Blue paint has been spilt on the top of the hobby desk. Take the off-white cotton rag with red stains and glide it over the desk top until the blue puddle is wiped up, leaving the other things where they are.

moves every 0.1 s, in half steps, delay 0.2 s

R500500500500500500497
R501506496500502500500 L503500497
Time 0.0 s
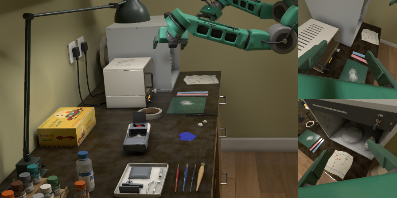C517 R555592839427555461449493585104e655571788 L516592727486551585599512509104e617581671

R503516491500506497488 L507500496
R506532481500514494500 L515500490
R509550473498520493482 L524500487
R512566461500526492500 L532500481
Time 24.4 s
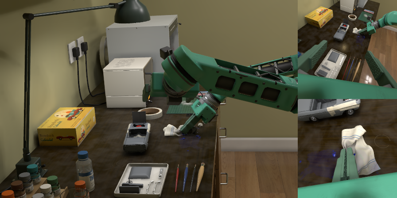C517 R517654632429570494491500600003e648577611 L506592544486551585599512510104e606582501

R502500474500492500500
R503500473499492499500
R503500473499492499500
R503500473500494500500
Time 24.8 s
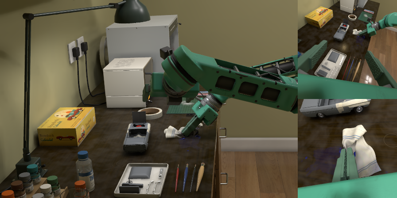C517 R518654626429570490486500599003e649577612 L506592544486551585599512510104e606582501

R505500474500494500500
R505500474500492500500
R502500474500492500500
R503500473500492500500
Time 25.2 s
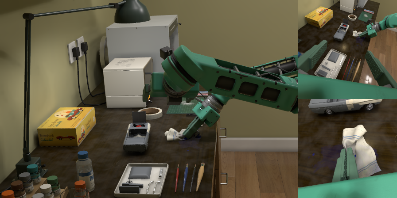C517 R519654621430570487482500598003e650576613 L506592544486551585599512510104e606582501

R503500473500494500500
R505500474500494500500
R503500473500492500500
R503500473499492499500
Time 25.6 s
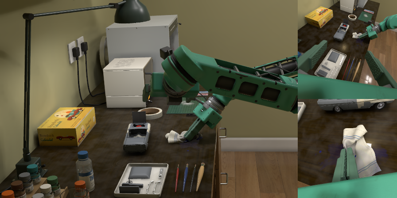C517 R520654615431570484477500597003e651576614 L506592544486551585599512510104e606582501

R502500474499492499500
R499500475500494500500
R498500473500494500500
R496500472499494501500
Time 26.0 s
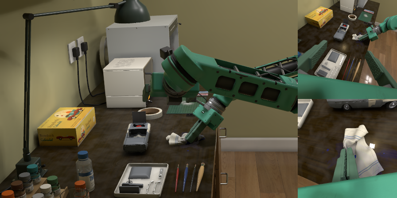C517 R520654610432571480472500596003e652576615 L506592544486551585599512510104e606582501

R496500475499494501500
R496500475500492500500
R496500475500492500500
R495500473500494500500
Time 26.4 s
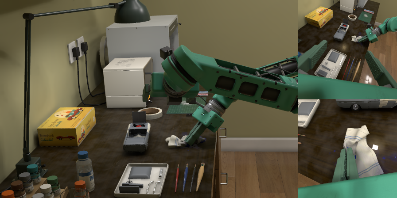C517 R520654605433570477468500595003e651576617 L506592544486551585599512510104e606582501

R496502475500494500500
R495500473499494501500
R495500473499492501500
R496500475500492500500
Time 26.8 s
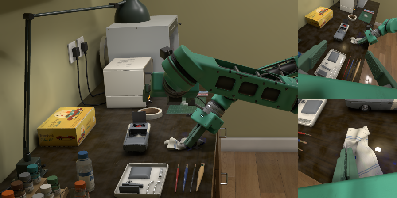C517 R519654599434570474463500593003e649577618 L506592544486551585599512510104e606582501

R496500475500494500500
R495500473500494500500
R495500473499494501500
R495500473499494501500
